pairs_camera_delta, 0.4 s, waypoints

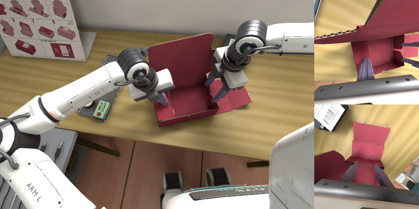R 207 -51 616, -3 40 92, 22 90 -38, 63. L 28 -12 615, 33 31 89, 92 -31 -23, 0. Base. Camera 643, -8 -39 -92

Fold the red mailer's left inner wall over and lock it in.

R: position x=+2 y=+6 z=+16 rotation rx=-0.8 ry=+0.3 rz=-0.1 grip=+1 | L: position x=+0 y=+1 z=+7 rotation rx=-0.3 ry=-0.9 rz=+0.4 grip=+1 | base forward=+0 left=+0 turn_left=+0.0
